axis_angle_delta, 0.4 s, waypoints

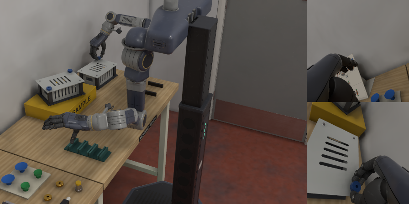R 569 -325 957, -1 -1 -100, 47 88 -1, 17, tips 14 32 123, 24 64 125, 6 64 125, -10 41 60, -21 40 55. L 261 517 1077, 61 21 -77, -72 -26 -64, 96, tips 15 12 123, 21 -106 124, 4 -106 125, -13 -107 122, -28 -104 102. Base. Camera -512 1531 2009, 31 -79 -54, -92 -39 4

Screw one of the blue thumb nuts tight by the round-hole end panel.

right position: 0.0 0.2 -0.1; rotation: 0.00 0.00 -1.00 45.0; gripper: 0.2; thumb: 0.3 1.3 -0.3; index: -0.1 -0.7 -0.2; middle: 0.0 -0.7 -0.3; ring: -0.1 0.1 -0.3; little: 0.0 0.2 -0.3
left position: 0.0 0.0 0.0
base: 0.0 0.0 0.0
